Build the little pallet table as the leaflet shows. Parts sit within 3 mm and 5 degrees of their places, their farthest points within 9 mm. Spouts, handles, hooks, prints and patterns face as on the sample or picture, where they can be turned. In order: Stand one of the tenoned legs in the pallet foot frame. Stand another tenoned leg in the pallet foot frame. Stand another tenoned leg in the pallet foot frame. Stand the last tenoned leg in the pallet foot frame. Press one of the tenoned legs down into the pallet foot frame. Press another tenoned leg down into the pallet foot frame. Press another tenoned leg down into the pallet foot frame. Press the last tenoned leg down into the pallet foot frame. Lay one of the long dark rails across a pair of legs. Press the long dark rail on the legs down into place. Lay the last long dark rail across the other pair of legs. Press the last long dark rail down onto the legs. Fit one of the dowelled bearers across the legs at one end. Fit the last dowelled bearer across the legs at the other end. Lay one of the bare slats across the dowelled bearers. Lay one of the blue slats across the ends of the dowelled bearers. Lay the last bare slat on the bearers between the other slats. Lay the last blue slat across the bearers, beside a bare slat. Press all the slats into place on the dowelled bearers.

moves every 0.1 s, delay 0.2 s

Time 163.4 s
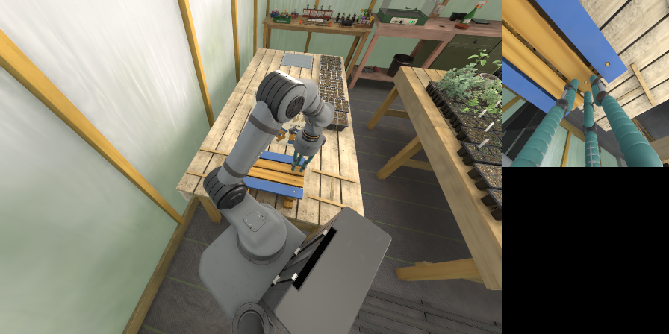C554 R552665363498600500525501597029e514557335

R500514500
R499516499
R499517500
hold
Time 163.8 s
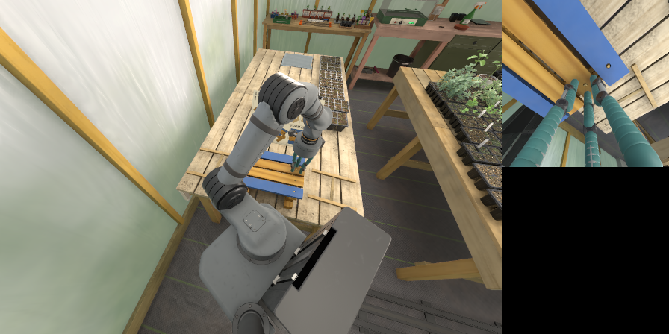C554 R553668364499600501525500597029e516558337

hold
R499504499
R500492502
R504487514
R507487525
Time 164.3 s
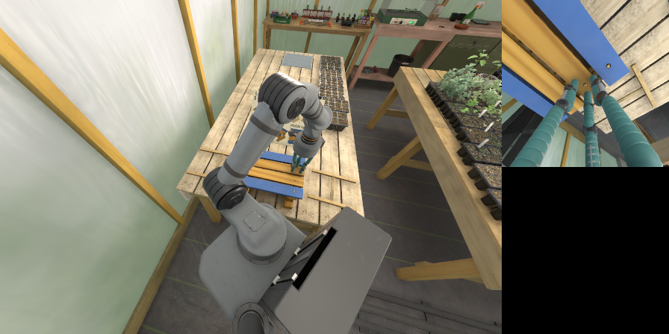C554 R552666363498600500525501597029e514557335

R508495530
R508502529
R505506517
R501508505
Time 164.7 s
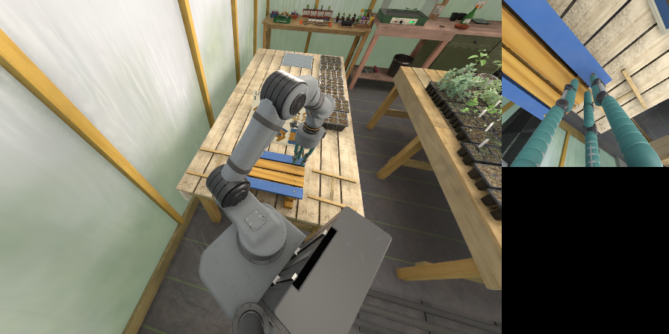C554 R555664374498600499525501597029e517560342

R500510500
R499513500
R500515500
R499517500
